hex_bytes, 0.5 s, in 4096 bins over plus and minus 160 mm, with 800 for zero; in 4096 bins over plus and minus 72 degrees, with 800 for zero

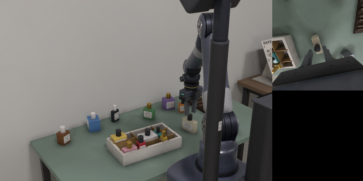R 241 798 1598, 0 100 0, 77 0 64, 37. Base. Camera 899, -1 39 92, 100 2 0

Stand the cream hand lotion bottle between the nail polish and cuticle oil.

806802946800800800AA7800800800
